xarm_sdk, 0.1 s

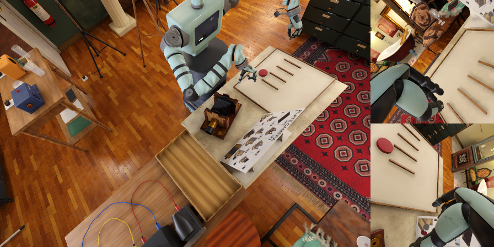R 469 -38 221, 15 -27 -95, 63 76 -12, 51, tips 13 -4 105, 13 83 105, 5 37 62. L 455 345 246, 0 0 -100, -99 16 0, 5, tips 11 -26 102, 22 -44 106, 4 -43 107. Base. Camera 804 -579 1037, -43 13 -89, 64 75 -20
right.set_servo_cartesian([469.0, -38.2, 220.7, -172.8, 16.9, 142.5])
right.set_gripper_position(542)
right.move_thumb(12.5, -4.3, 104.6)
right.move_index(12.9, 82.5, 105.2)
right.move_middle(5.1, 36.8, 62.4)
left.set_servo_cartesian([455.2, 345.2, 245.6, -179.9, 0.3, -99.5])
left.set_gripper_position(52)
left.move_thumb(11.2, -25.8, 102.0)
left.move_index(21.8, -44.1, 106.2)
left.move_middle(3.9, -42.6, 106.5)
base.move(0.0, 0.0, 0.0)

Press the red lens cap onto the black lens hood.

right.set_servo_cartesian([452.8, 13.9, 220.6, -173.9, 22.7, 148.1])
right.set_gripper_position(545)
right.move_thumb(12.4, -4.4, 104.3)
right.move_index(12.9, 82.8, 105.1)
right.move_middle(5.1, 36.5, 62.3)
left.set_servo_cartesian([455.2, 345.5, 245.6, -179.9, 0.3, -99.5])
left.set_gripper_position(0)
left.move_thumb(14.2, -46.1, 93.6)
left.move_index(16.8, -30.5, 100.1)
left.move_middle(3.4, -30.5, 98.1)
base.move(0.1, 0.0, 0.0)
